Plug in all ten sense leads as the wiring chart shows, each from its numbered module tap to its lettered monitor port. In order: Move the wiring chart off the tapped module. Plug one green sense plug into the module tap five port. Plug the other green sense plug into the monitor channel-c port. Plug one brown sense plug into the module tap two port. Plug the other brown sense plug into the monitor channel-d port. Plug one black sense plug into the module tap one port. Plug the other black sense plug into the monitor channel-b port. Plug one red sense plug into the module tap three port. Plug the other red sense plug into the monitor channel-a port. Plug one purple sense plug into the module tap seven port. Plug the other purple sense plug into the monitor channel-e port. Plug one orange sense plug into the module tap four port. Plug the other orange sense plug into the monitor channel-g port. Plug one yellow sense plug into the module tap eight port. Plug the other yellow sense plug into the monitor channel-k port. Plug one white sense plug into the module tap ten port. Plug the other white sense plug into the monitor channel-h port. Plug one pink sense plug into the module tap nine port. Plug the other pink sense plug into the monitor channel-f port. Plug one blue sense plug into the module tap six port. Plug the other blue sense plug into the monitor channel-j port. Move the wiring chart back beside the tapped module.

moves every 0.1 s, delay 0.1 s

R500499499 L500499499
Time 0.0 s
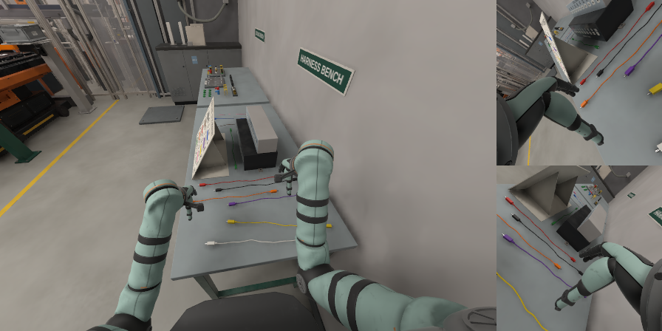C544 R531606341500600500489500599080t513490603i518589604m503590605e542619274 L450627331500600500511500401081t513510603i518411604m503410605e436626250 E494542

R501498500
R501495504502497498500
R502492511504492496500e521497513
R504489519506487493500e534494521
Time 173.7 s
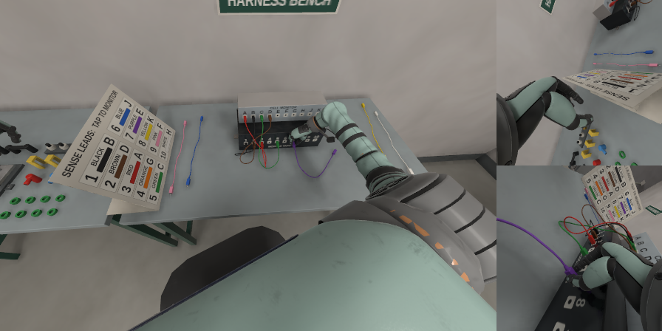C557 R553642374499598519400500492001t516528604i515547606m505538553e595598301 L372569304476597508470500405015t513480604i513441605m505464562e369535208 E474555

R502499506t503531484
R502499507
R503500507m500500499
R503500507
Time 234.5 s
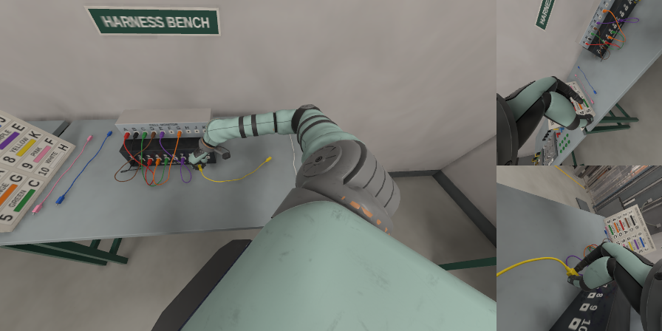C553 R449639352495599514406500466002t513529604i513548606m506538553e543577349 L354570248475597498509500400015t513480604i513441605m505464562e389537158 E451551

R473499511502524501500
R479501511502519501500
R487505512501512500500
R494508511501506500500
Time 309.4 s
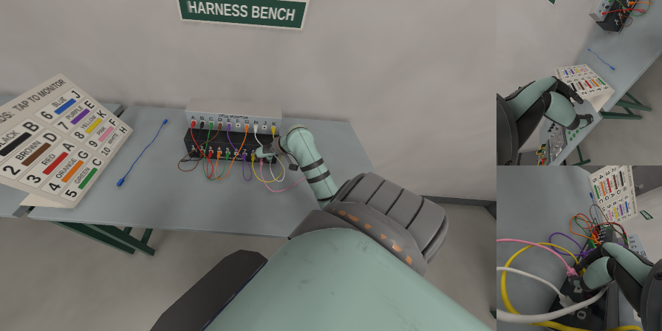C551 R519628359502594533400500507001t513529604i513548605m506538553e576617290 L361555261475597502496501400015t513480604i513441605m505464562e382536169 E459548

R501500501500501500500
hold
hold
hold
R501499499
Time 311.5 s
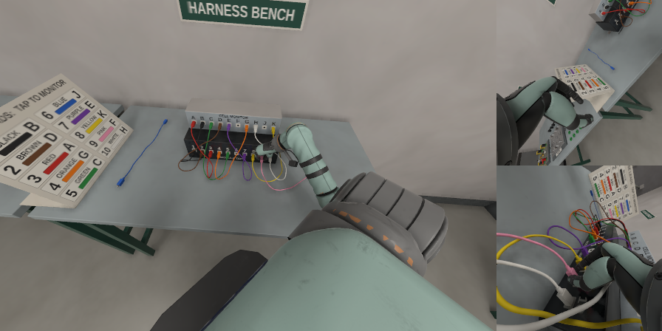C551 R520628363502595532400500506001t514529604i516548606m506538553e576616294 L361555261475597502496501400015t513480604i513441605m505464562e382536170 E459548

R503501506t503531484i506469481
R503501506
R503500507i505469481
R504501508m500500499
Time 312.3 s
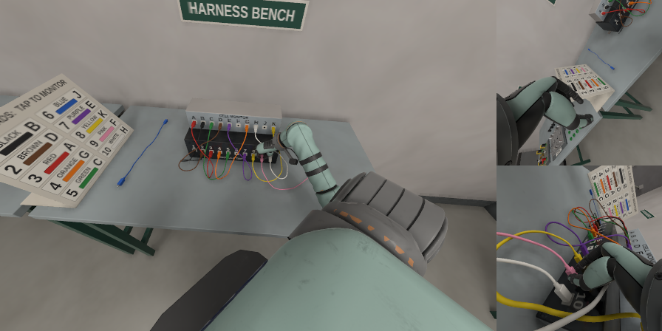C551 R520628365501595531400499506000t515530604i514548606m506538552e576616296 L361555261475597502496501400015t513480604i513441605m505464562e383536171 E459548

R503502507
hold
hold
hold
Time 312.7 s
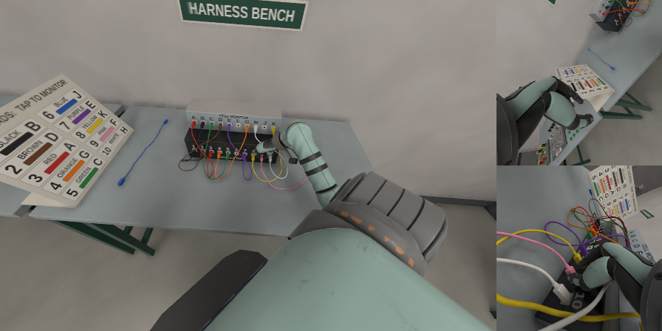C551 R520628365501595531400499506000t516530604i514548606m506538552e576616297 L361555261475597502496501400015t513480604i513441605m505464562e382536171 E459548

hold
R502500503t501527487i505471483m500500501
R501499500t499513495i502486493m500499504
R501500500t497497500i499504499m499499508
Rt497490501i498511500
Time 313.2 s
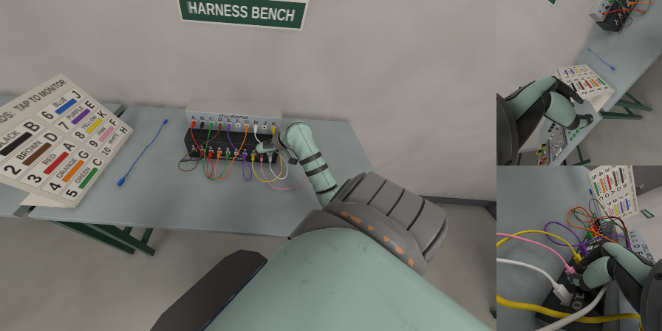C551 R520628364502595532400500506001t515529604i515549605m506537556e576616295 L361555261475597502496501400015t513480604i513441605m505464562e382536170 E459548

R501499500t497489501i498511500m500500505
R501496499i498509500m500499503e498501501
R501482496t499497500i499503500m500500502e503496506
R500467494e511488515
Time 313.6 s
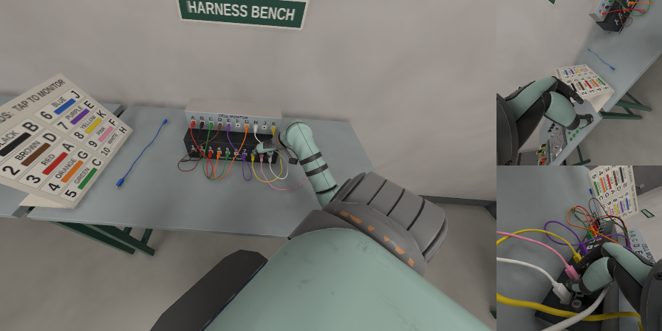C551 R520623363502595532400500506016t513519605i512560605m505536562e576615296 L361555261475597502496501400015t513480604i513441605m505464562e382536169 E459548

R501452495t500501500i500499500e518478525
R505445496499501500500e522470530
R522458497498507500500e526474513
R542478497498514501500e527485490
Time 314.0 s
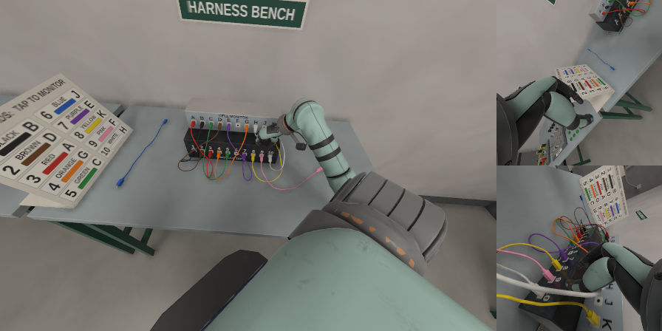C551 R527604362505595530401500514015t512520605i512559605m505537562e586604305 L361555261475597502496501400015t513480604i513441605m505464562e382535169 E459548

R554500497497518501500e523500470
R559516497497520501500e514509460
R560523497497521501500e507512457
R561524497497522501500e503511460
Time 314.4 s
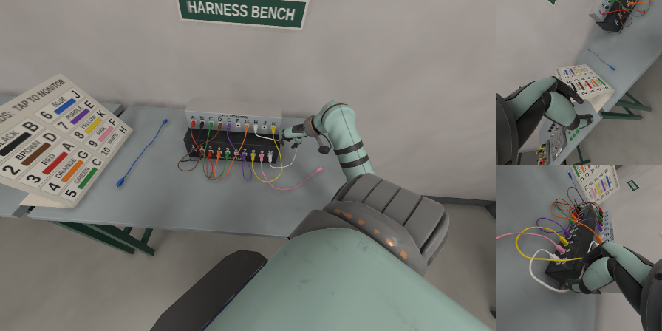C551 R549610361509596525408499540013t513522604i512559605m505537562e593607289 L361555261475597502496501400015t513480604i513441605m505464562e382535170 E459548

R561524497497522501500e500510464
R560525497497521501500t500499500e497509470
R559525497497520501500e495508476
R552524497498518501500e493507482
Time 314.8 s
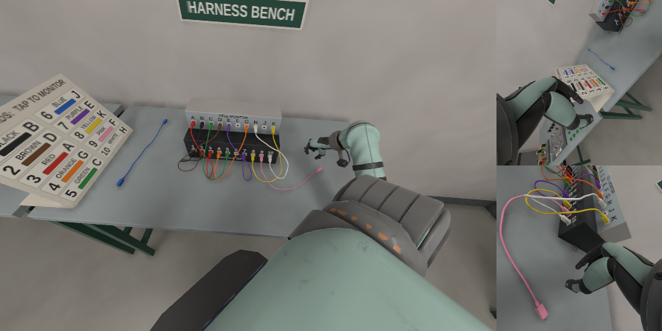C551 R578623360513598515428499569015t513520605i512559605m505537562e592611275 L361555261475597502496501400015t513480604i513441605m505464562e382536170 E459548

R533524497499512500500e490508488
R514522498499505499500e488509494
R504514499
R501506500
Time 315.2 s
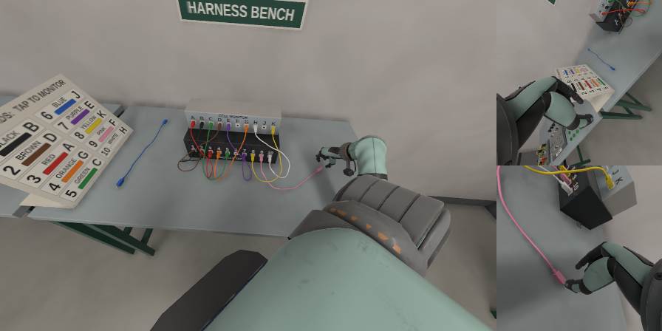C551 R584630359514598513433500574015t513520605i512559605m505537562e588614272 L361555261475597502496501400015t513480604i513441605m505464562e382536170 E459548

hold
hold
hold
R499509499500503500500
R498519499500506500500
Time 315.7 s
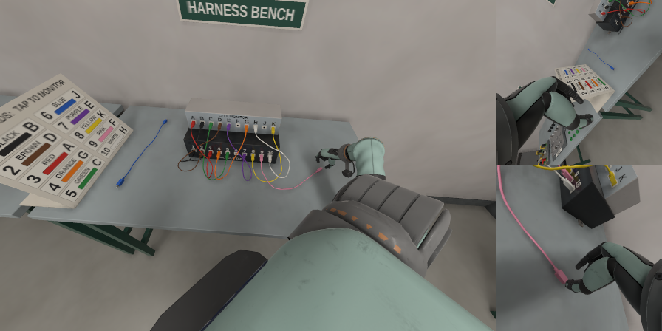C551 R584632360515598513434500575015t513520605i512559605m505537562e586615271 L361555261475597502496501400015t513480604i513441605m505464562e382536170 E459548

R499518499
R500513499500502500500
R500507499
R501502500
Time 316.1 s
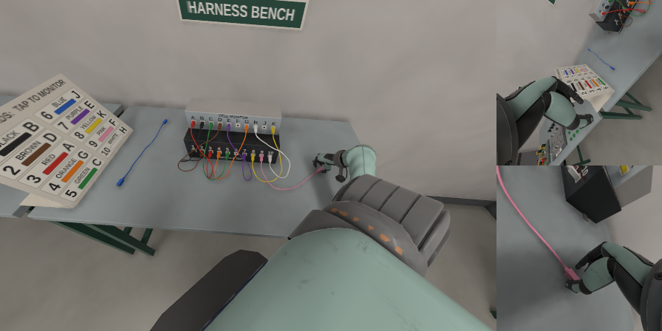C551 R584639359516598512438500578015t512520605i512559605m505537562e583618270 L361555261475597502496501400015t513480604i513441605m505464562e382536170 E459548

hold
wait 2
Rt500505500i500495500
R501499500501500501500
Rt500506500
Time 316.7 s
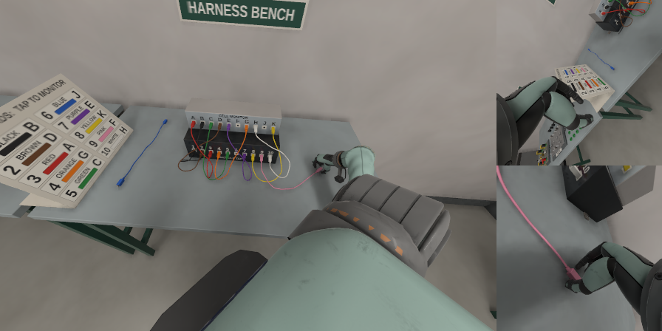C551 R584639360516598512438500578013t512521605i512557605m505537562e583618270 L361555261475597502496501400015t513480604i513441605m505464562e382536170 E459548

Rt500505500i500495500
Rt500505500i500495500
Rt501505500i501495500
Rt501506500i501495500
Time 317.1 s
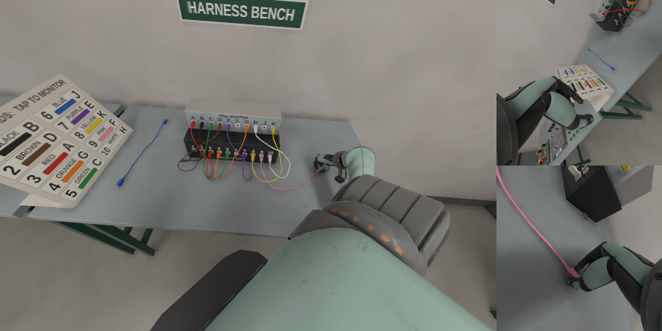C551 R584639360515598513438499578005t512527605i513552605m505537562e582618270 L361555261475597502496501400015t513480604i513441605m505464562e382536170 E459548

R500498500t501506500i501495500
R500490500t501504499i500498499e502499502
R501482499t501507497i501493497m500500498e506496504
R501479499t501506497i501494497m500500497
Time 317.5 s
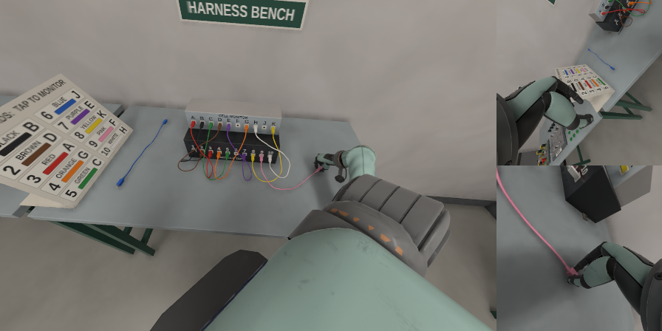C551 R584636359515598513438499578002t513529605i513550605m505537562e584617270 L361555261475597502496501400015t513480604i513441605m505464562e382536170 E459548

R501481499t500504498i500496498
R501489499i500497499m500500497
hold
R500498500m500500498
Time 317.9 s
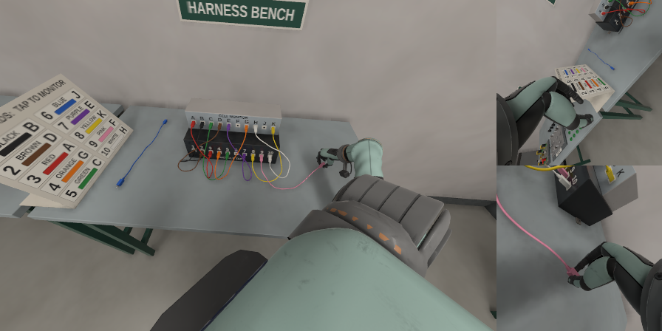C551 R584631360515598513438499578002t512529604i513550605m505537559e586615271 L361555261475597502496501400015t513480604i513441605m505464562e382536170 E459548

hold
hold
R492487500500496500500i501495499
R482473502500492500500t501505499i501494499m500500499
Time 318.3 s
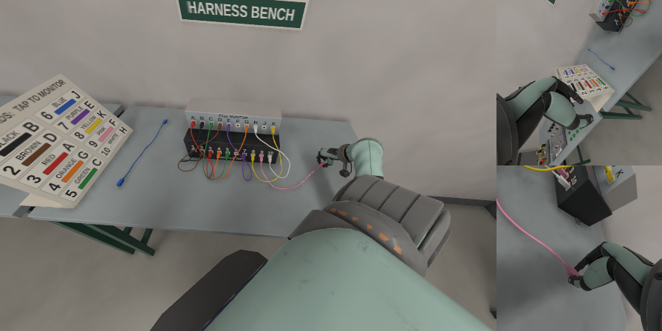C551 R582629360515598513436499577002t512529604i513550605m505537558e588614272 L361555261475597502496501400015t513480604i513441605m505464562e382536170 E459548

R473461504500490500500t501506498i501493498m500500498e519485520
R466452505500488500500t501508498i501492497e522479528
R462450506500486500500t501510497i501491496m500500498e523472534
R460451506500485501500t501511497i501490497m500500498e520468538
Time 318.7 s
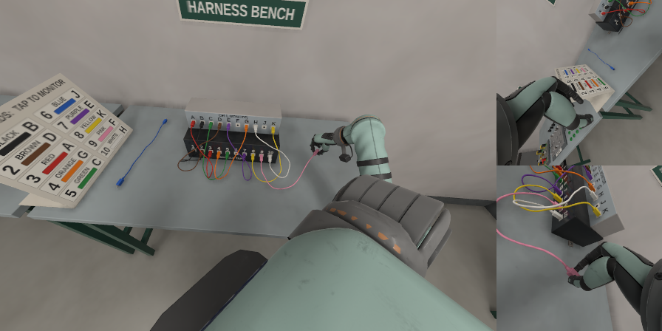C551 R565607362513598516421500562001t512529604i513549605m505537555e597605283 L361555261475597502496501400015t513480604i513441605m505464562e382536170 E459548

R454458507500485501500t502512496i502489496m500500498e512470542
R447466508500485501500t502513496i502488496m500500498e501474545
R442478508500485501500i502487495m500501498e490482545
R439488509500485501500e481489543
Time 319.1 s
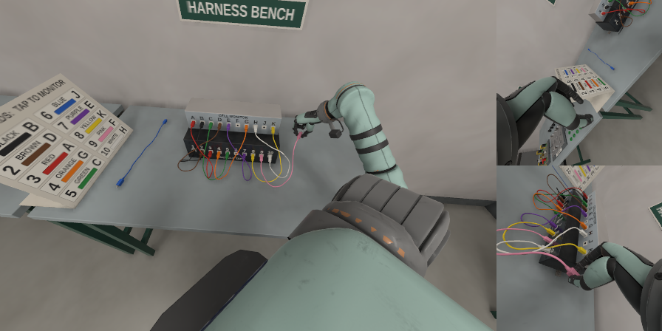C551 R544596366509598518411500545001t512530604i513549605m505537553e598593303 L361555261475597502496501400015t513480604i513441605m505464562e382536170 E459548

R438495510500485501500e473494541
R437499510500485501500e467498538
R438502509501486501500e462502535
R439505508501486501500e457505531
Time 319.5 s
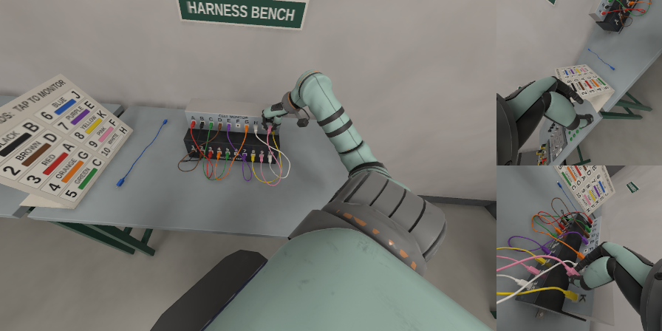C551 R517596370506598519403501525001t512530604i513549605m505538553e585591320 L361555261475597502496501400015t513480604i513441605m505464562e382536169 E459548

R443507508500487502500e456507525
R450508508500489502500e458507518
R466509508501492501500
R482509508501495501500
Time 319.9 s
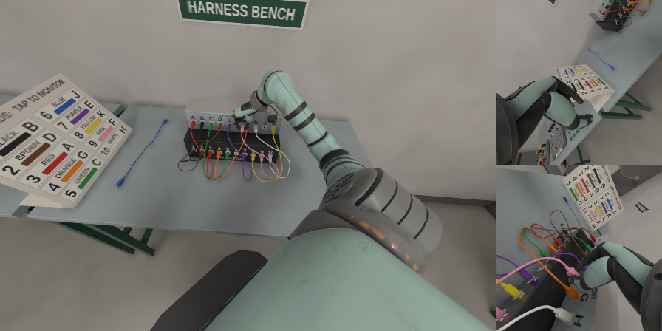C551 R495601375502598519400501507001t512530604i513549605m505538553e568593328 L361555261475597502496501400015t513480604i513441605m505464562e383535169 E459548

R493510509
R499509509
R501505505
R501502502t501511497i502489496
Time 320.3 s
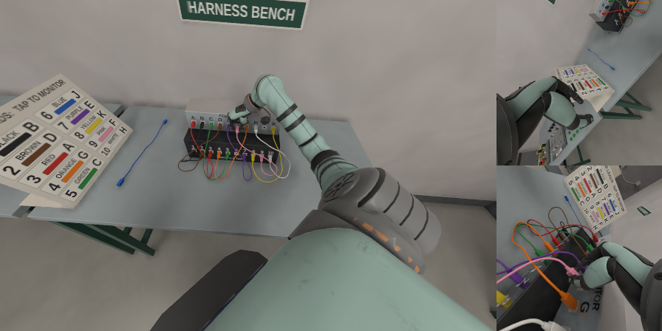C551 R494604378501598519400500506001t512530604i513549605m505538553e565595328 L361555261475597502496501400015t513480604i513441605m505464562e382535169 E459548

Rt501507498i501493498
Rt501505498i501495498m500499501
hold
Rm500499502
